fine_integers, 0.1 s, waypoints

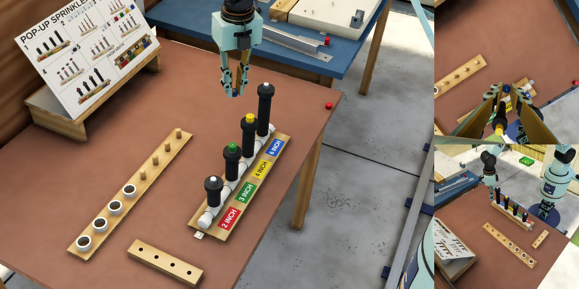R 762 -234 212, 1 0 -100, -65 -76 -1, 21. Camera 252 834 1109, 34 -64 -69, -88 -47 0
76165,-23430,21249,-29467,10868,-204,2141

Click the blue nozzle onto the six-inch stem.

72491,-24339,27020,-30793,6089,11,1218
